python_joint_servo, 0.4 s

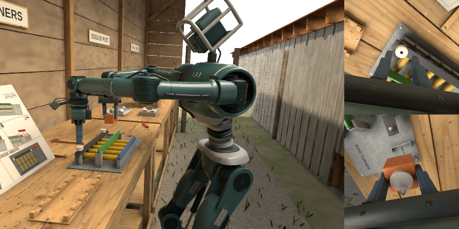R joints 99 70 -102 104 -81 85 -29, 425 -342 121, -4 11 -99, 88 -46 -9, 49. L joints 91 3 -94 54 -87 88 49, 568 11 115, 0 0 -100, -2 -100 0, 36. Torso joints 417. Base. Camera 529 1003 421, -31 -93 -20, -95 30 6
right.servo_j([1.729, 1.227, -1.777, 1.817, -1.416, 1.475, -0.513])
right.gripper.move(0.049)
left.servo_j([1.585, 0.059, -1.634, 0.934, -1.520, 1.530, 0.856])
left.gripper.move(0.036)
torso.move(0.417)
base.move(0.000, 0.000, 0.000)

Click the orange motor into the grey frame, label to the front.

right.servo_j([1.623, 1.175, -1.802, 1.787, -1.463, 1.364, -0.592])
right.gripper.move(0.040)
left.servo_j([1.585, 0.062, -1.634, 0.937, -1.521, 1.528, 0.856])
